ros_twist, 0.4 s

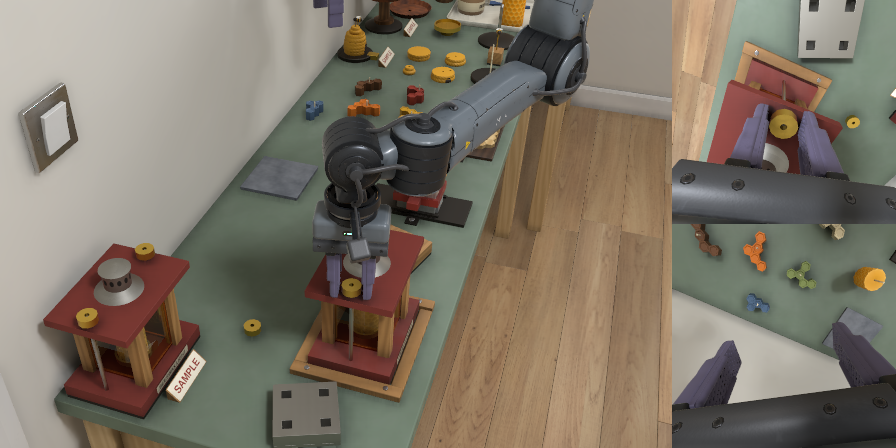R 218 -326 268, 0 0 -100, 0 100 0, 94. L 391 365 171, 0 -1 -100, 91 -40 0, 33. Base. Camera 639 1112 869, -23 -76 -60, -96 29 0

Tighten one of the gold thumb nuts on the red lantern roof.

right_twist: {linear: {x: 0.000, y: 0.000, z: 0.000}, angular: {x: 0.00, y: 0.00, z: 0.00}}
right_gripper: {position: 0.094}
left_twist: {linear: {x: -0.001, y: -0.001, z: 0.000}, angular: {x: 0.00, y: 0.00, z: 2.21}}
left_gripper: {position: 0.033}
cmd_vel: {linear: {x: 0.000, y: 0.000}, angular: {z: 0.000}}
